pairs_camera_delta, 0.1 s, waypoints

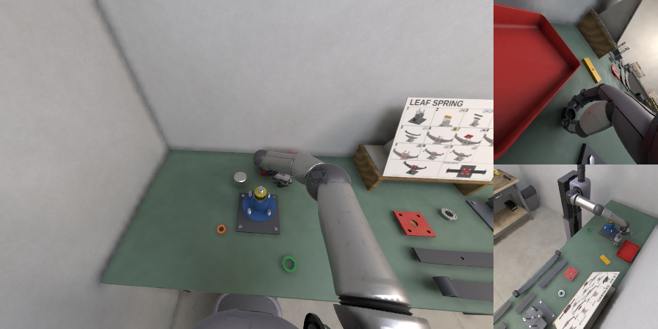R 156 88 762, 1 66 75, 100 4 -4, 22, tips 12 22 104, 20 56 105, 5 57 105, -9 36 47. Base. Head 4 49. Camera 646, 0 -66 -75

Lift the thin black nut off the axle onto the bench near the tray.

position x=+0 y=+0 z=+1 rotation rx=+0.0 ry=-0.4 rz=-0.3 grip=+11 thumb thumb_x=+0 thumb_y=-7 thumb_z=+0 index index_x=+0 index_y=+7 index_z=+0 middle middle_x=+0 middle_y=+7 middle_z=+0 ring ring_x=+0 ring_y=+0 ring_z=+2 | base forward=+0 left=+0 turn_left=+0.0 | head pan=+0.2 tilt=-0.1
